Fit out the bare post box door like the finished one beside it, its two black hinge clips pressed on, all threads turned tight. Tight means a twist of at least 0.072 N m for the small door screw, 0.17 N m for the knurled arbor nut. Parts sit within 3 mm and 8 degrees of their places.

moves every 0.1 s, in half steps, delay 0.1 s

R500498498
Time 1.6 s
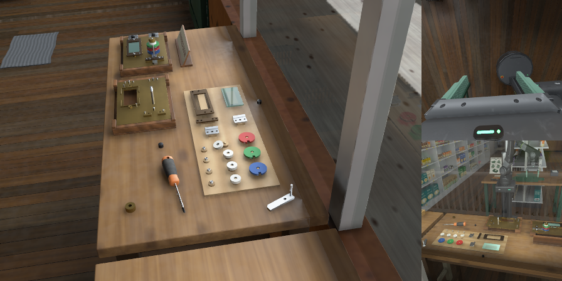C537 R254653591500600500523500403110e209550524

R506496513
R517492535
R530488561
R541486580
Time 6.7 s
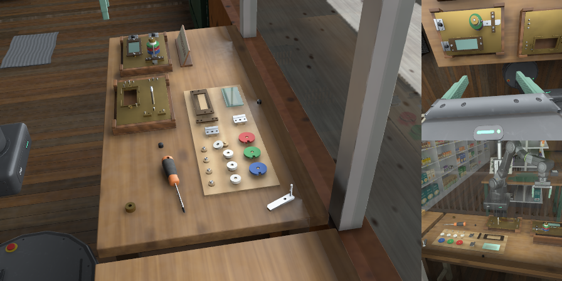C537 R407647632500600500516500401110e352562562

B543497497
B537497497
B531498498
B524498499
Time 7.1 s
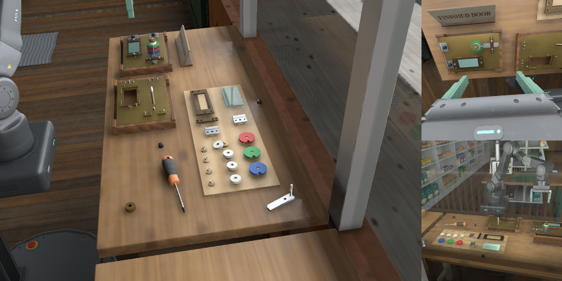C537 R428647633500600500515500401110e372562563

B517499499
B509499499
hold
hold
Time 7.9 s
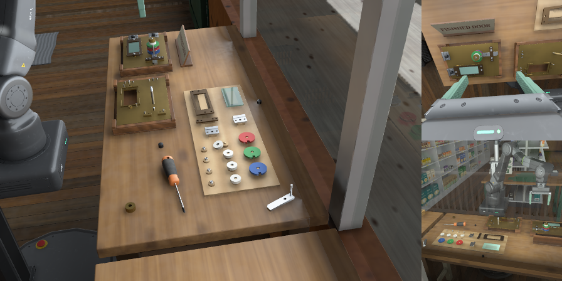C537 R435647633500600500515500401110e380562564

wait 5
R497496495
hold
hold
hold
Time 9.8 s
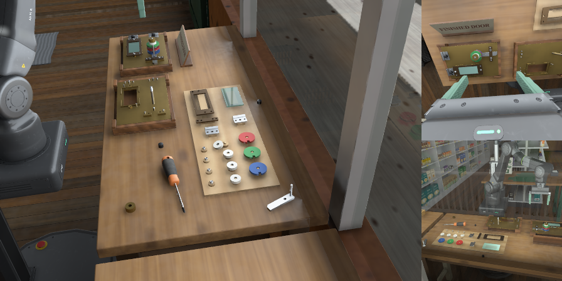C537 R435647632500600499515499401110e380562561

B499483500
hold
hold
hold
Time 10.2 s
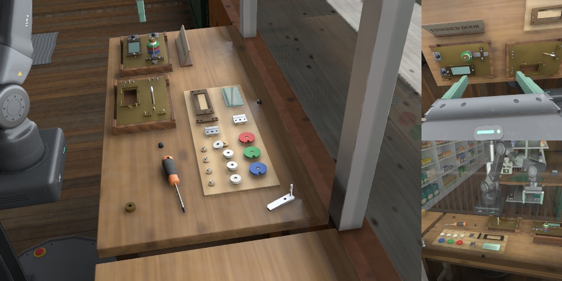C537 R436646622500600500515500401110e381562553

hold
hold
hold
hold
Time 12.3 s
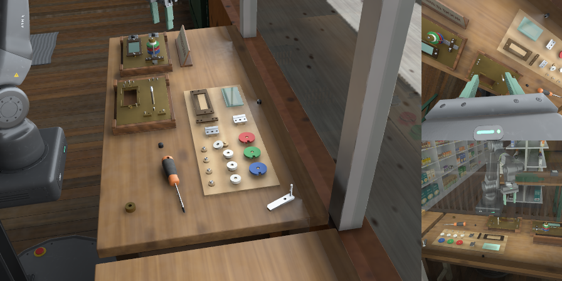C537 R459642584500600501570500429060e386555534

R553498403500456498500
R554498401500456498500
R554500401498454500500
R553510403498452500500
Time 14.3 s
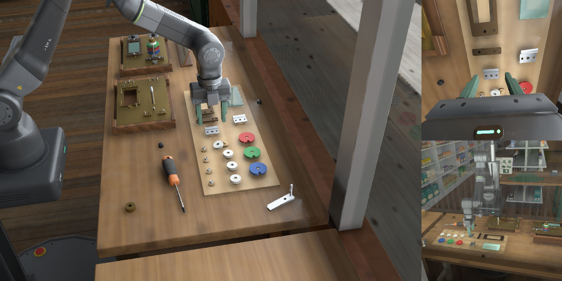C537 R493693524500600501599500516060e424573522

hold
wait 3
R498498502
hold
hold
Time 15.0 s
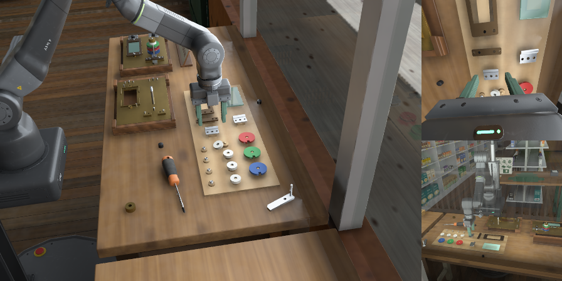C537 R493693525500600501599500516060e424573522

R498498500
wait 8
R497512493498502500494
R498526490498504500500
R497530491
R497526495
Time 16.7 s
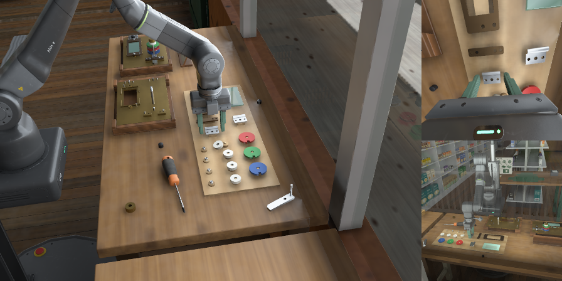C537 R493700523500600500599500514054e427576522

R498498500500500500480
hold
hold
hold
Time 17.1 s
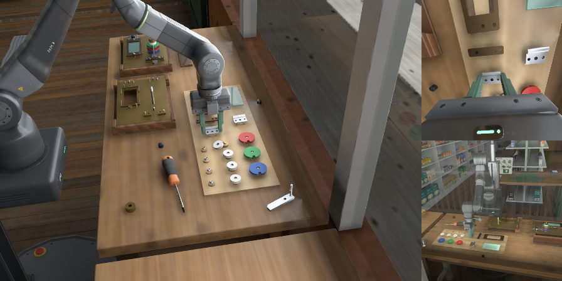C537 R493700523500600500599500514039e427576522

R498500500500500500493
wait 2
R498490500
R498478500
R498464502
R493454505
R477434521
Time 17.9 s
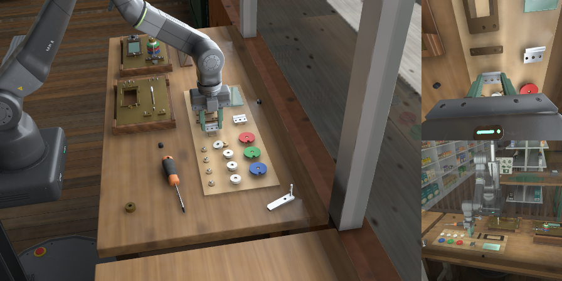C537 R493696524500600500599500514039e425574522

R460422538
R441432558
R429454570
R424472575
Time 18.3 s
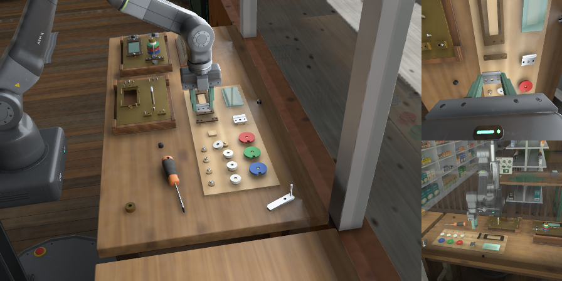C537 R485682531501600500599499514039e413565523

R422484577
R419494579
R419498579
R419498579
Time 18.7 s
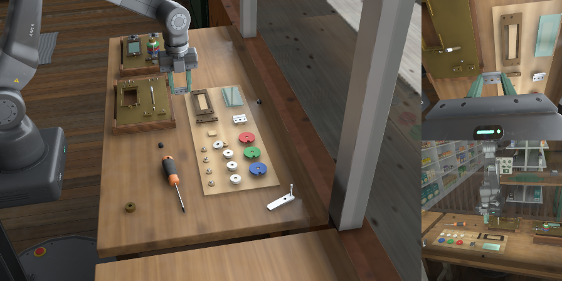C537 R468678548501600499599499514039e400559529

R420498577
R420498577
R421498579
R419500579
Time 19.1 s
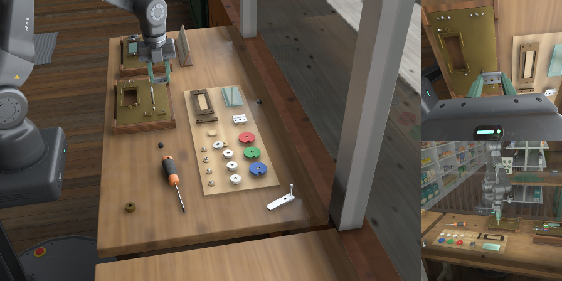C537 R451678566501600499599499514039e391557535

R420502577
R422508577
R424518575
R433532567
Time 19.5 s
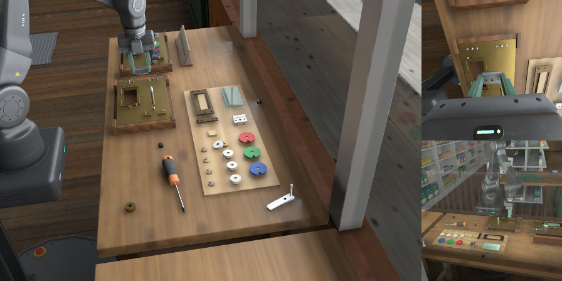C537 R434679583501600499599499514039e382556541

R446542552
R465548533
R481546515
R493528503
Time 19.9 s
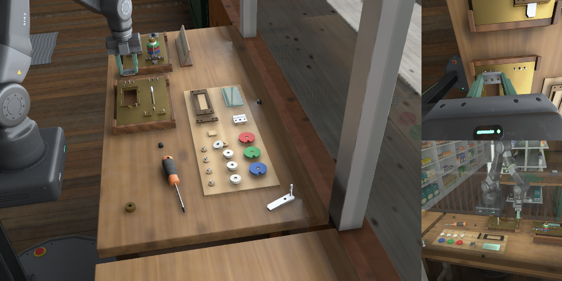C537 R422688595501600499599500514039e380560551

R498508500
hold
hold
hold
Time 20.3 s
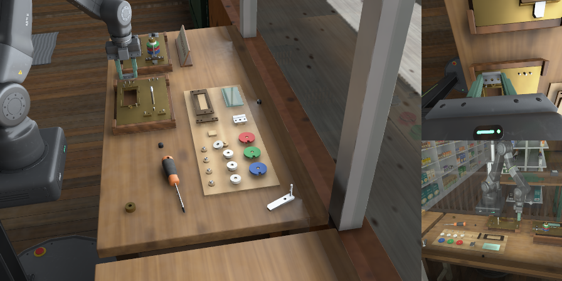C537 R421692596500600500599500514039e381561553

hold
R501500496
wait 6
R498500498
R498504498
R498508498
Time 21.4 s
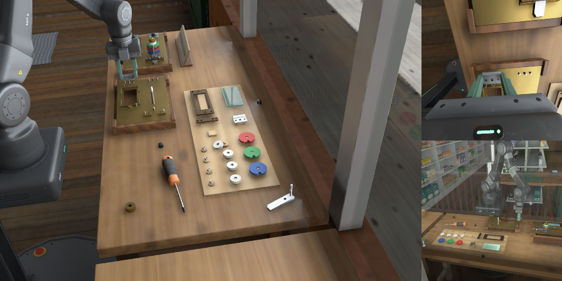C537 R422692595500600500599500514039e381561553

R498510498
R498510498
R500508498
R500508498
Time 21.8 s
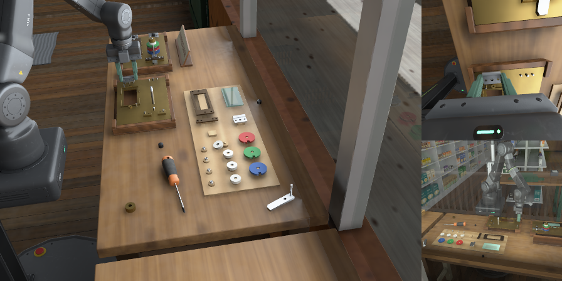C537 R421694595500600500599500514039e381562555

R500510498
R498508498
hold
hold
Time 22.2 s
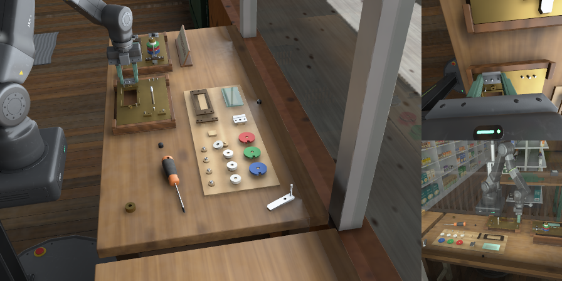C537 R422696595500600500599500514039e382564556

R500498498500500500510
R500498498500500500509
hold
hold
hold
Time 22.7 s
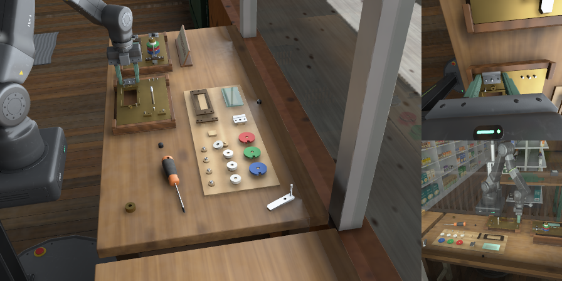C537 R422696595500600500599500514049e382564556

R498500498
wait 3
R500486498
R500474498
R505468495
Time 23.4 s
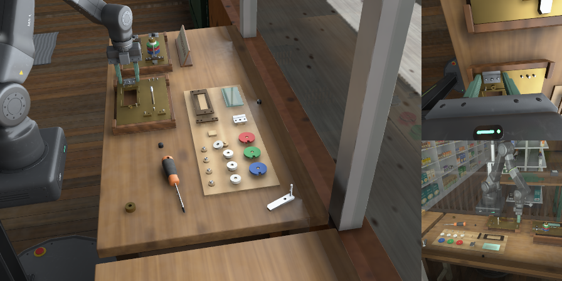C537 R422695595500600500599500514048e382563556

R516466488500500500511
R545464470
R572466452
R587474444500498500500
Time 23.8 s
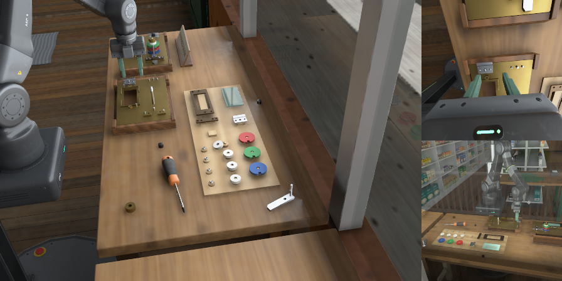C537 R428688591500600500599500514048e382560550

R592484441
R594492441500498500500
R592496441
R592498441
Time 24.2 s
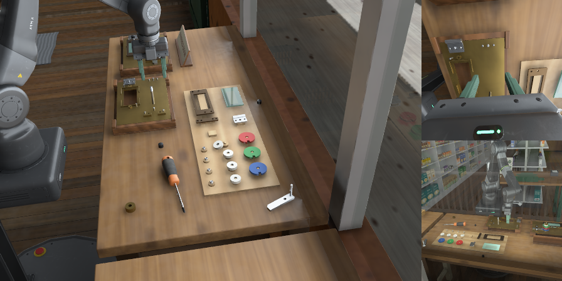C537 R448685579500600500599500516059e391561544

R592498441500498498500
R592498441
R592498441
R592500441
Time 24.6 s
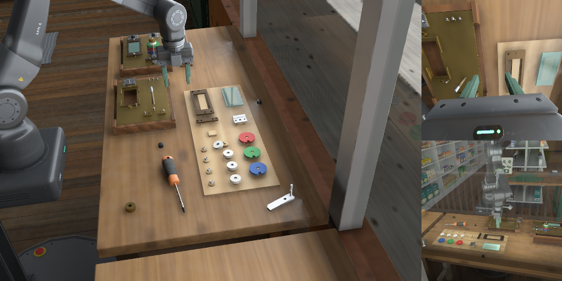C537 R469685567500600500599500517059e403564540

R592500441500498500500
R592498441
R590500441498498498500
R590504441
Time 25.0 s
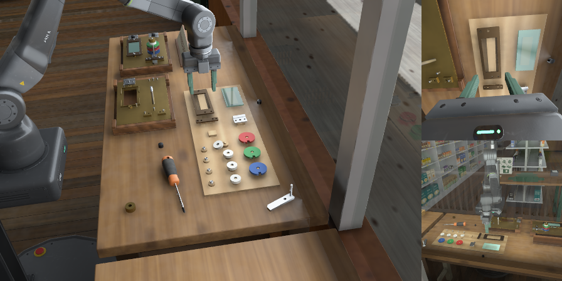C537 R489685554499600500598501518059e415570535

R590508443500498498500
R585514446
R574522451
R554530466
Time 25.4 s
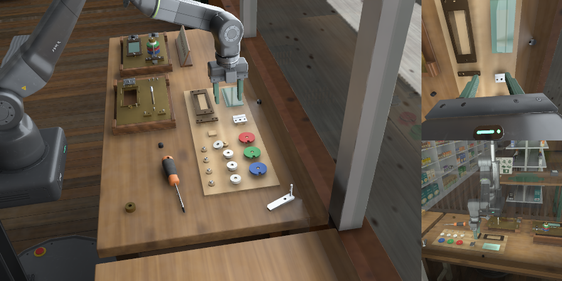C537 R508687542500600500598500519059e428580531

R532532479
R514520490
R503506496
hold
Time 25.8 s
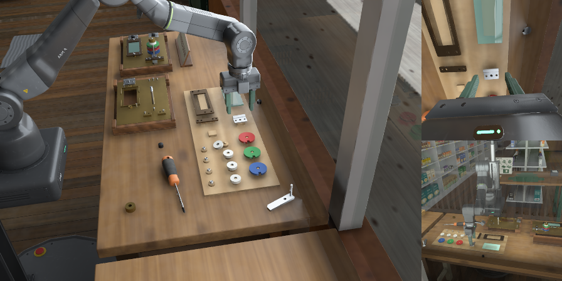C537 R515693538500600500598500519059e435587529

hold
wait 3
R496498499
hold
hold
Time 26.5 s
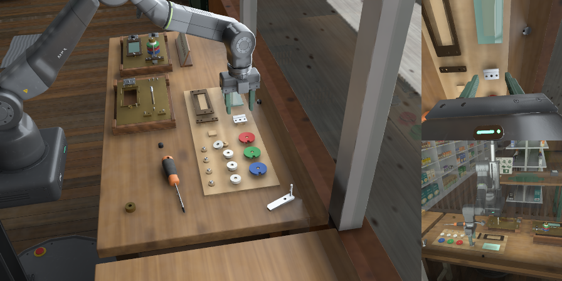C537 R515693538500600500598500519059e435587529

R498498500
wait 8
R499512494500500500495
R500526490
R499532492
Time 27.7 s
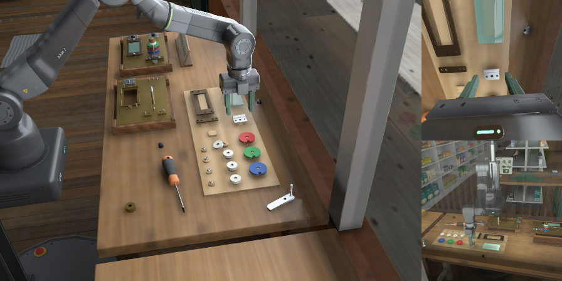C537 R514695538500600500598500519059e435587529

R498526498
R498516500
R498508500
hold
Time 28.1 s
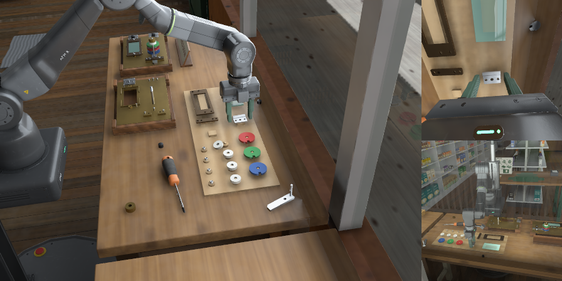C537 R515700537500600500598500519054e437590529

hold
R498498500500500500480
hold
hold
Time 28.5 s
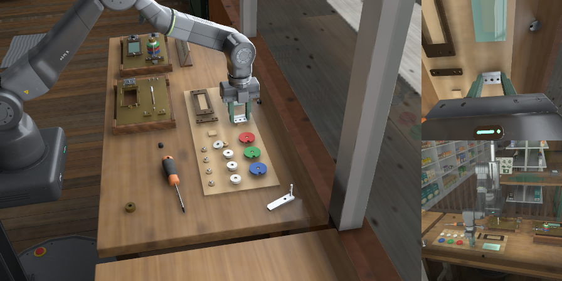C537 R514700537500600500598500519039e438590529

hold
R498498500500500500493
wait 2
R498488498
R498478500
R493470503
R484466512
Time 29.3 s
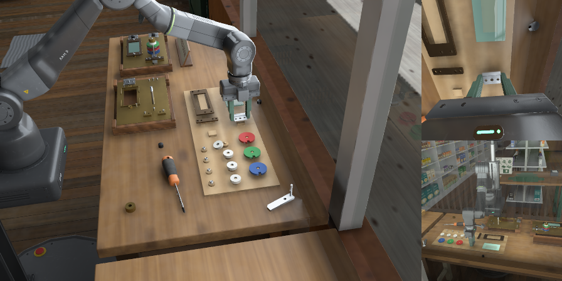C537 R515698537500600500598500519039e437589529

R459464532
R435464553
R421470565
R419480567500502500500
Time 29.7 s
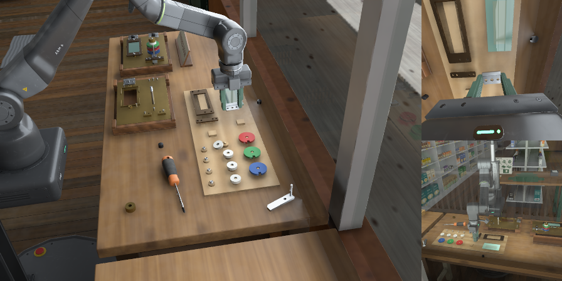C537 R507691544500600500598500519039e430582532

R419490567
R419494567500502502500
R419496567
R419496567
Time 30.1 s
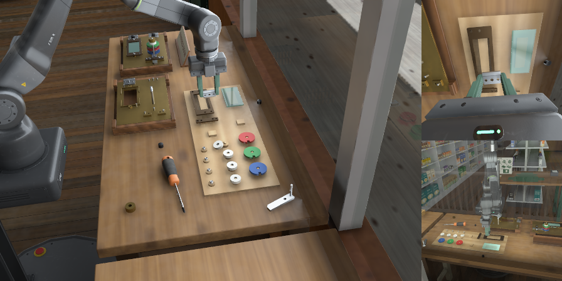C537 R489688559500600499598500518039e418574538

R417498566502502500500
R417498566
R419498567500502500500
R419500567
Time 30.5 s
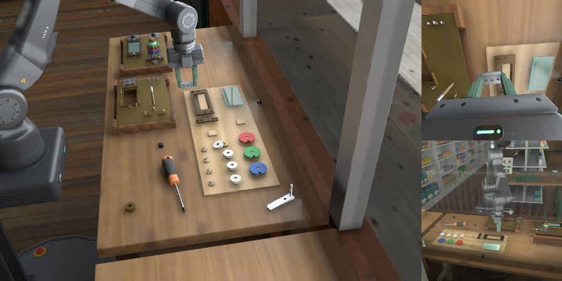C537 R472688573500600500599500517039e408569544

R419500567500502500500
R419500565
R424504561502502502500
R431506556
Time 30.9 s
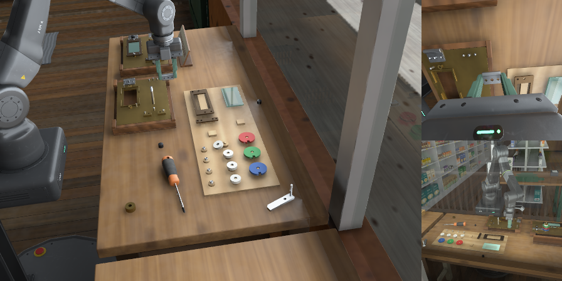C537 R454689588501600499599500515039e398567551

R445510542
R462514527
R482510511
hold
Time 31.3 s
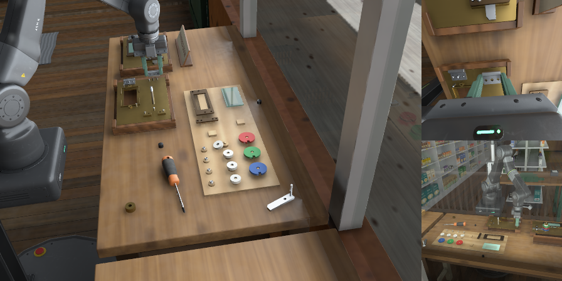C537 R443691598500600500599500515039e392567556

R498498498
R498498498
hold
hold
hold
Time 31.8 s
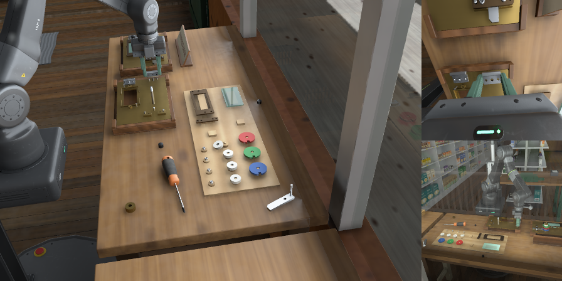C537 R442692599499600500599501515039e392568556

hold
hold
hold
hold
R499498496
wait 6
R500500498500500498500
R500502498
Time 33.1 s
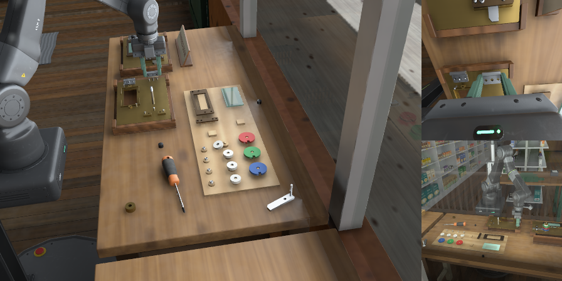C537 R442692598499600500599501515039e392567556

R498506498
R498506498
R498506498
R498508498
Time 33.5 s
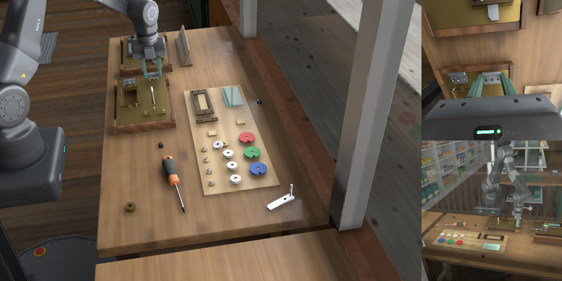C537 R442693598500600500599500515039e393568557

R498508498
R498508498
R498508498
R498508498
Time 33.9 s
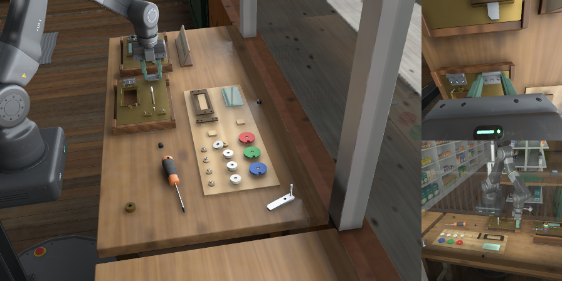C537 R442695598500600500599500515039e393569558

R498504498
hold
R498500498
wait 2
R498500498500500500510
R498500498500500500509
hold
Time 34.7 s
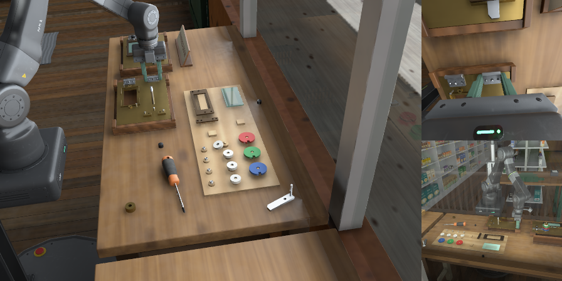C537 R442696598500600500599500515039e394569558

hold
hold
hold
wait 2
R500488498
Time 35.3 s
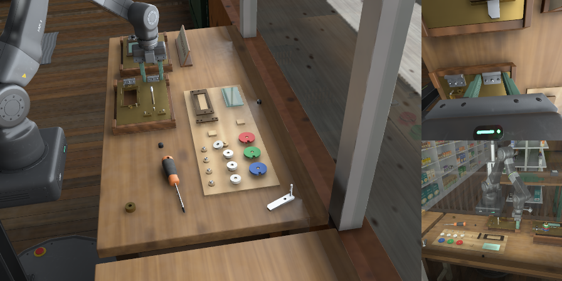C537 R442697598500600500599500515048e394570559

R500476498
R505468497
R515464492500500500528
R547462481
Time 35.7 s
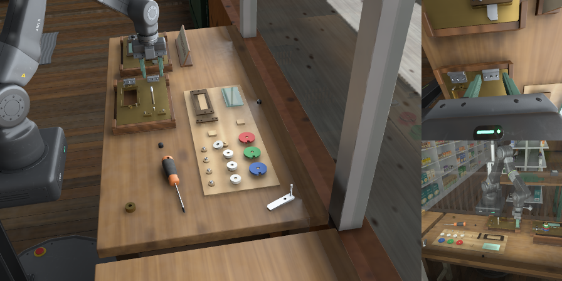C537 R443692598500600500599500515048e393568557

R578464467
R595474460
R599484458
R599492458
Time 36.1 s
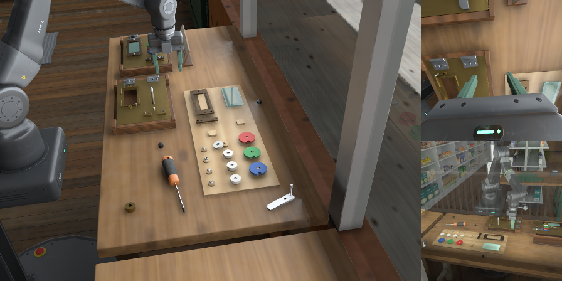C537 R460685591500600500599500515076e399568552

R599494458
R599498458
R599500458
R599502460
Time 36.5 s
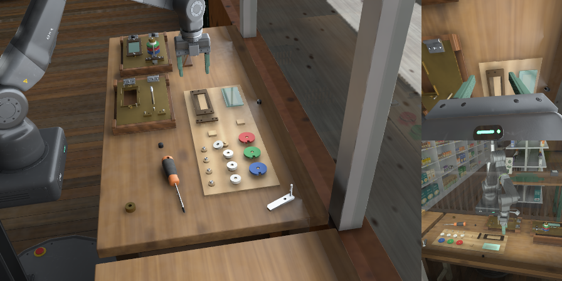C537 R482685583500600500599500515076e411574549

R597506460
R591514461
R582520464
R558528475
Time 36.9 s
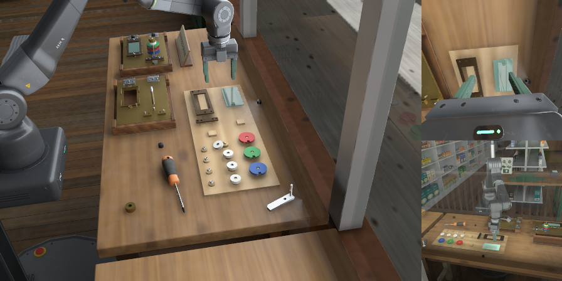C537 R503687575500600500599500515076e424584547

R535532485
R513520494
hold
R498498498
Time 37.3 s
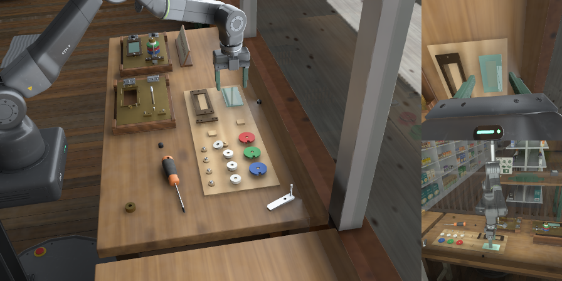C537 R510693572500600500599500515076e431592546

hold
hold
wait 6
R499516494500500500494
R498530490
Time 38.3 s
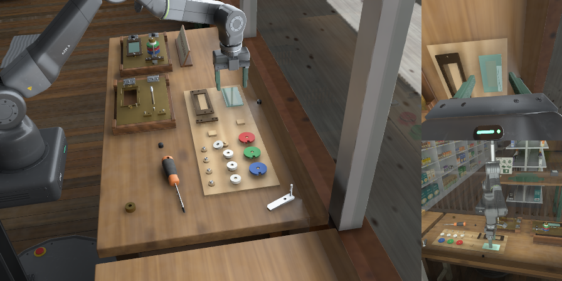C537 R510693572500600500599500515076e431592546

R497532491
R499524496
R498516498
R498508498
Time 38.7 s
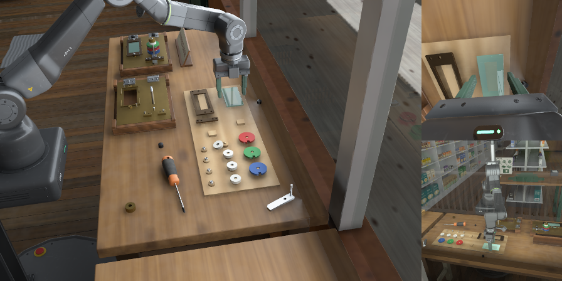C537 R510700571500600500599500515070e433594547

hold
hold
R498498498502500498481
hold
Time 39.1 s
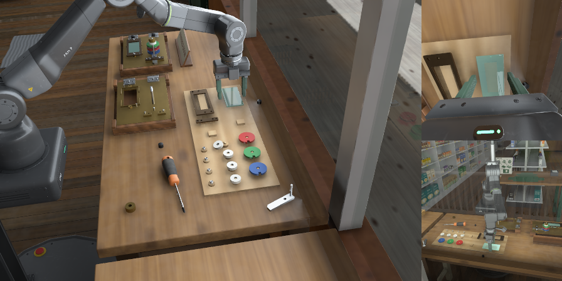C537 R510700571500600500599500515070e433595547

R498498498500500500500
hold
hold
hold
R498472500500502500495
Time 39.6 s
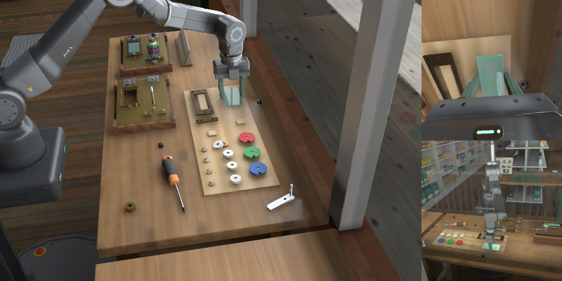C537 R510700571500600500599500515055e433595547

R494444499
R482416499
R466406499
R443412499
